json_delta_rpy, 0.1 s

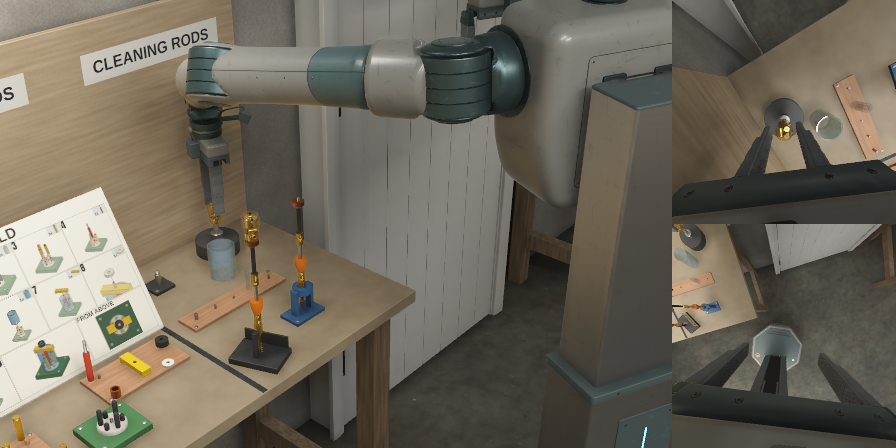R 362 -28 456, 0 0 -100, 0 -100 0, 128. L 712 457 122, 0 0 -100, -100 -7 0, 44. Base. Camera -1003 885 1032, 81 -34 -48, -40 -92 -2

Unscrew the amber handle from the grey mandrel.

{"left": {"position": {"x": -0.3, "y": -0.1, "z": -2.2}}}
